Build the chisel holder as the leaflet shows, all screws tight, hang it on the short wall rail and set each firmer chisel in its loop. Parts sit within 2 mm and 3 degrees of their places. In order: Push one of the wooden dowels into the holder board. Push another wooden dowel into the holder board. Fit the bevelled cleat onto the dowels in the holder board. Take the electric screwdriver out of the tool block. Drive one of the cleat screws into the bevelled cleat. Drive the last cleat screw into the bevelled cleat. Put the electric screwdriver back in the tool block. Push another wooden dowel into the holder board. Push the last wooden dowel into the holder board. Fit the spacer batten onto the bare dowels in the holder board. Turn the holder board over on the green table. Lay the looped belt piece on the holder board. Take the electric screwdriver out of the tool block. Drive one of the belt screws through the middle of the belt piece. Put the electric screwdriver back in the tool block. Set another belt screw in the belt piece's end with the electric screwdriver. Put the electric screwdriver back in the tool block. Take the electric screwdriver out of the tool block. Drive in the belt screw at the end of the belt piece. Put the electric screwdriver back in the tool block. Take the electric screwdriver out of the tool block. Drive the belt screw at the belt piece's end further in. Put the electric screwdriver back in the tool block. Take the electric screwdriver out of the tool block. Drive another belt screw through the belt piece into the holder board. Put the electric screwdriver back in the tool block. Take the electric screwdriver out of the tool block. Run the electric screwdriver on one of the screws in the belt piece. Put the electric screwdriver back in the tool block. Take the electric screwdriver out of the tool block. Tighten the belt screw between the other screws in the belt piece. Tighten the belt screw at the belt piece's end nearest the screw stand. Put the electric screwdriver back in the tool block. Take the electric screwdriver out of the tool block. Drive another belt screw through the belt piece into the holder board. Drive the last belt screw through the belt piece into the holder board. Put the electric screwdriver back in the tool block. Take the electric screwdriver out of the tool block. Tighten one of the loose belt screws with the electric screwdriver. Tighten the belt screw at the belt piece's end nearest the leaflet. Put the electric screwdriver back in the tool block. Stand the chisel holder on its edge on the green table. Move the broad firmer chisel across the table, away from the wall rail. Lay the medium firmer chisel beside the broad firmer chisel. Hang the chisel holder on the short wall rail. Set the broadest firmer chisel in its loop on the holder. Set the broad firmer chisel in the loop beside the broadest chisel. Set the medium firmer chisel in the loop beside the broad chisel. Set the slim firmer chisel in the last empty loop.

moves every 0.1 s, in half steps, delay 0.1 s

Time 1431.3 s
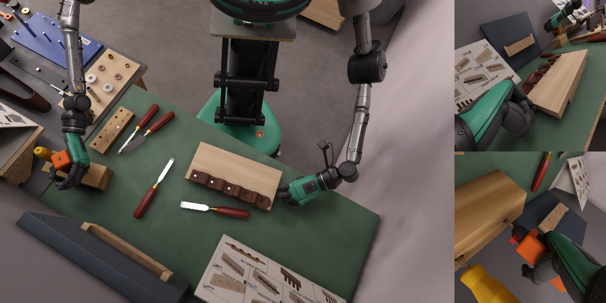C570 R393686294436514425576526440019t517528622i520566623m504558624r488572621l472574609e407634419 L557718295458591505580534548000t521456581i518452624m506456574r490460566l478461560e619668380

Rt498492501i501503501
Rt499494501i500504501m500502501
Rt499495501m500502501
Rt500496500
Rt500497500i500501500
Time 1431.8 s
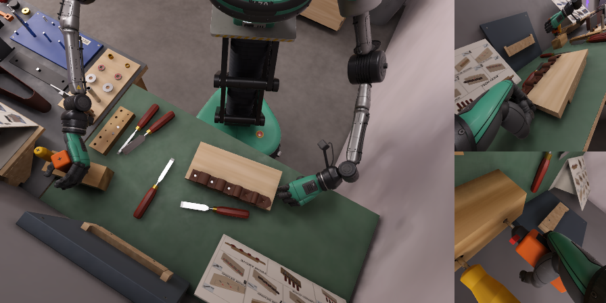C570 R393686294435514425576526440035t515516625i521572625m504561625r488563621l472564609e407634419 L558718295458591505580534548000t521456581i518452624m506456574r490460566l478461560e619668380

Rt500498500
Rt500498500
Rm500501500
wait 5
Rt500499500i500501500m500501500r500501500l500501500
Rt500498500i500502500m500502500r500502500l500502500
Rt500497500i500503500m500503500r500503500l500503500
Rt500496500i500504500m500504500r500504500l500504500
Rt500492500i500510500m500514500r500514500l500513500
